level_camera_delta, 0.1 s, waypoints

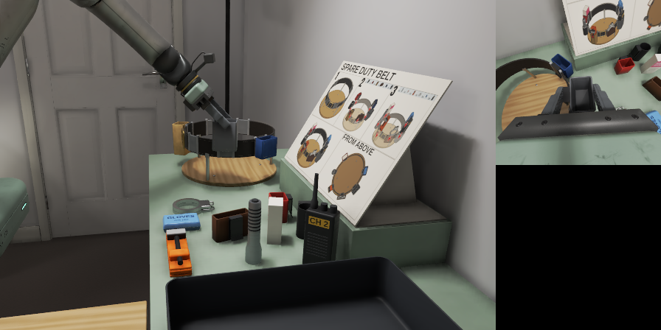R -54 238 1087, 71 71 -2, -3 0 -100, 54. Camera 434, 1 32 95, 100 -2 0

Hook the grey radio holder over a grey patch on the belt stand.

R500523500500500500490
